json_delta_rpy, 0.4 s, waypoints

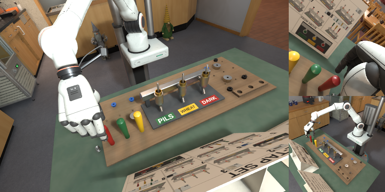R 698 -353 124, -1 0 -100, 100 -4 -1, 44, tips 21 18 177, 21 106 178, 9 62 105, -14 57 94, -30 55 85. Base. Camera 1019 -262 518, -69 16 -70, 36 92 -14

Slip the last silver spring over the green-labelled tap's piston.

{"arm": {"position": {"x": -1.3, "y": -49.8, "z": -42.9}, "rotation": {"roll": 0.0, "pitch": -0.3, "yaw": 11.6}, "grip": 0.17, "thumb": {"thumb_x": 0.0, "thumb_y": 16.7, "thumb_z": 0.0}, "index": {"index_x": 0.1, "index_y": -12.0, "index_z": 0.2}, "middle": {"middle_x": 0.1, "middle_y": 0.0, "middle_z": 0.4}, "ring": {"ring_x": 0.4, "ring_y": -0.4, "ring_z": -0.4}, "little": {"little_x": 0.4, "little_y": 0.0, "little_z": -0.3}}}
